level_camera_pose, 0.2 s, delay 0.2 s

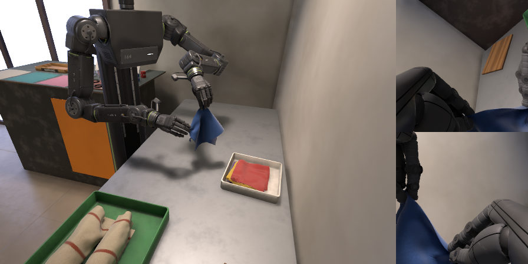R -28 385 743, 87 47 14, 37 -45 -81, 0, tips 11 34 104, 19 40 105, 3 43 105, -10 38 102, -24 40 92. L 24 311 778, 25 93 -26, -20 32 93, 0, tips 11 -34 104, 18 -44 106, 3 -46 104, -11 -38 102, -24 -40 92. Base. Camera 1383, 1 48 88, 100 -3 0
R493596436587547514537455419000t500500500i500500500m500500500r500500500l500500500 L506578445525593474480532593000t500500500i500500500m500500500r500500500l500500500 B500500500

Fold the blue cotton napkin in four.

R492592435t504523489i497486494m501494497 L505574444t504479490i498517492m500504498
